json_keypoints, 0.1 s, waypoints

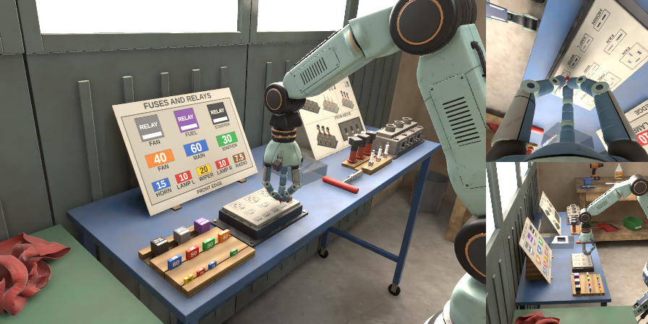R 407 -140 75, -6 1 -100, 96 -26 -6, 1, tips 0 -11 145, 6 5 144, -5 5 144. Base. Camera 107 652 507, 43 -82 -38, -88 -48 4
{"arm": {"points": [413.8, -141.3, 194.4, 396.7, -137.0, 75.2, 417.1, -142.6, 74.0], "thumb": [0.0, -10.9, 145.2], "index": [5.6, 5.1, 144.1], "middle": [-5.4, 5.1, 144.1]}, "base": [0.0, 0.0, 0.000]}

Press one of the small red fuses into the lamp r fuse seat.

{"arm": {"points": [413.5, -141.1, 183.0, 394.0, -136.1, 64.0, 419.1, -142.9, 62.4], "thumb": [0.0, 5.9, 135.8], "index": [-12.3, -7.1, 130.1], "middle": [12.5, -7.1, 130.0]}}
